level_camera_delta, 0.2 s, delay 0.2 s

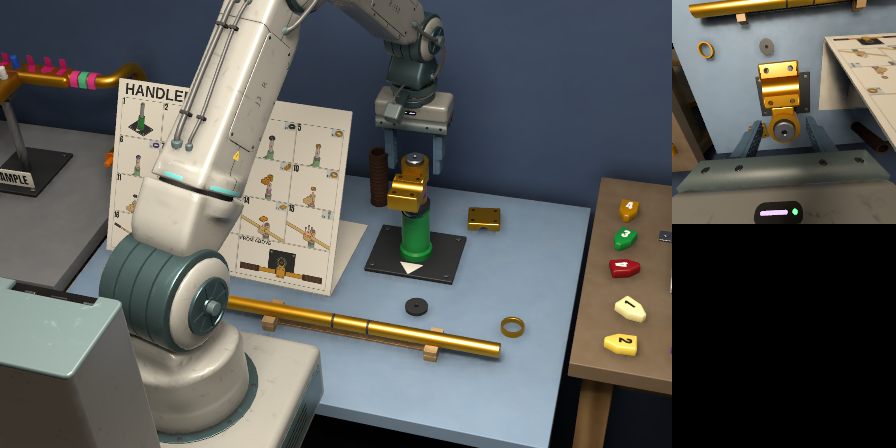R 70 885 1244, 0 100 0, -95 0 31, 62. Base. Camera 1860, -4 63 78, 100 6 0

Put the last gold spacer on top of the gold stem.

R532464458485493504497 B500500500
